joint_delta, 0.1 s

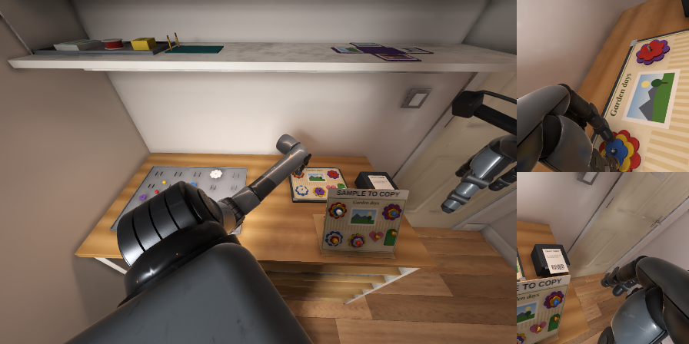R joints 95 50 -57 102 -108 96 -111, 505 13 390, 0 0 -100, 100 0 0, 96, tips 17 -13 122, 29 106 123, 6 107 125, -18 107 121. L joints 16 26 7 85 19 -68 8, 618 446 36, -1 -1 -100, -98 -20 1, 6, tips 17 -31 124, 25 -63 125, 6 -44 74, -13 -41 66. Torso joints 686. Base. Head 54 44. Camera 98 66 624, 42 58 -70, 81 -59 0

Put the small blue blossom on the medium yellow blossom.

L500500500500500500500502t500501500i500500499m500500500r500500501 B500500500
